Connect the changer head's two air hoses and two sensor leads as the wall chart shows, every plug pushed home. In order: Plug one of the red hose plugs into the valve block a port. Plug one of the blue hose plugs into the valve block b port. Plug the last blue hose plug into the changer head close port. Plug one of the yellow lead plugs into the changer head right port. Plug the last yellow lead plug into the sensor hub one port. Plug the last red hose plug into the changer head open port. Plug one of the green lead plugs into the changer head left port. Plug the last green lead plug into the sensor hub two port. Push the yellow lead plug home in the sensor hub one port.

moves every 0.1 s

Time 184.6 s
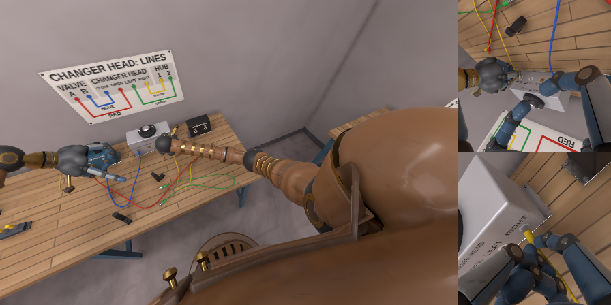C554 R402690400471575560532566432000t500528637i510501678m500477593r490501678e525648342 L359651344539579548450562439026t500523663i646500657m500477663r354500657e331603206

R502501501
R503501500
R503500499
hold
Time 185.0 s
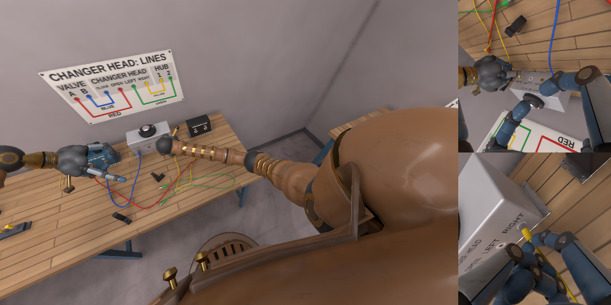C554 R403690398471575560532566433000t500528638i510496678m500477593r490496678e527649341 L359651343539579548450562439026t500523663i646500657m500477663r354500657e331603206

hold
R501499501
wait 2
Rt500506489i507500501r493500501
hold
Rt500506488i507500501r493500501
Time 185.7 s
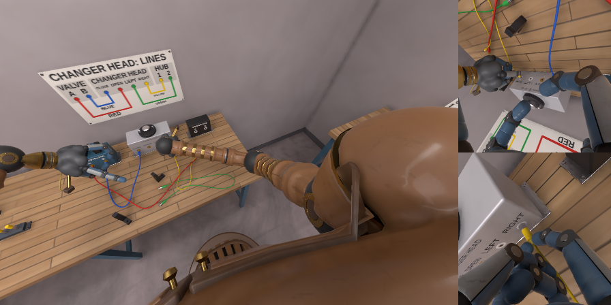C554 R403690398471574560532567433000t500528638i514495678m500477593r487496678e527649341 L359651343539579548450562439026t500523663i646500657m500477663r354500657e331603205

Rt500507486i507501501r493501501
R502499499t500507484i507503500r493503500
Rt500507485i507503500r493503500
Rt500506488i507503500r493503500
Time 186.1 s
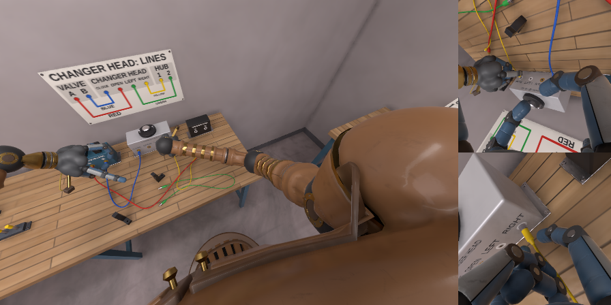C554 R403690398471574560532567433000t500527637i522498678m500477593r479498678e527649341 L359651343539579548450562439026t500523663i646500657m500477663r354500657e331603205

Ri508502501r492502501
hold
hold
hold
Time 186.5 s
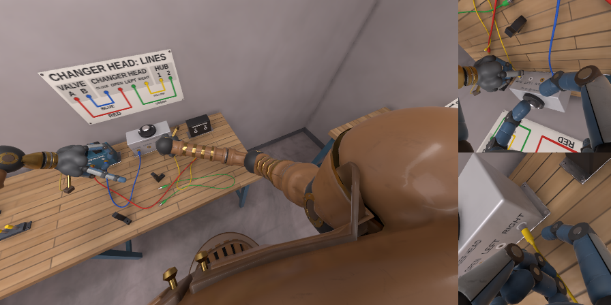C554 R403690398471574560532567433000t500527637i529500679m500477593r471500679e527649341 L359651343539579548450562439026t500523663i646500657m500477663r354500657e331603205

hold
R504487494t500507488 L511500505499504501500t500499499m500501499
R507473489t500507487 L521502512497509503500t500496498i497500503m500505497r504500503
R511463487t500507486 L530503517496513504500t500499499i500500501m500502499r501500500e495488541
